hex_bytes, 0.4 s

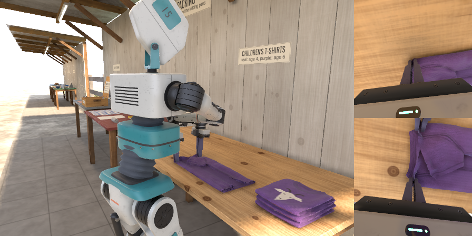R -4 487 1356, 8 100 2, 50 -2 -86, 5. L 137 489 1442, -4 100 -6, 50 -3 -86, 6. Base. Camera 506, 0 18 98, 100 0 0

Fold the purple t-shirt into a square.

8148C268C9317EF81BFA27E28C368D8E57FC800F89800800800
